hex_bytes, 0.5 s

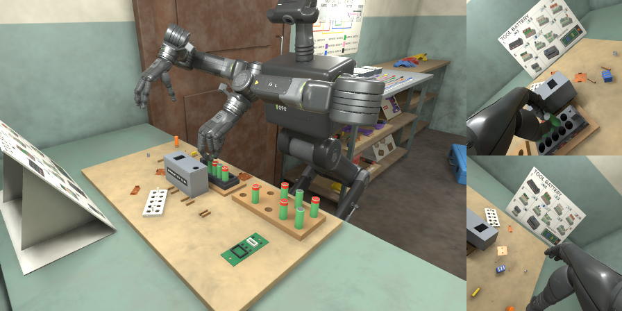R -253 257 960, 0 100 0, -74 0 -68, 96, tips 15 -12 123, 21 106 124, 4 106 125, -13 107 122, -28 104 102. L -66 366 763, -6 100 1, 82 4 58, 9, tips 15 -35 124, 24 -62 126, 6 -56 124, -11 -43 56, -22 -42 51. Base. Camera 468, 0 43 90, 100 1 0

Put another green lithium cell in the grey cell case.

8008008008008008000008008008008008008008008008008008008008008008007F9806891800800800FFF800800800800800800800800800800800800800800800800800800
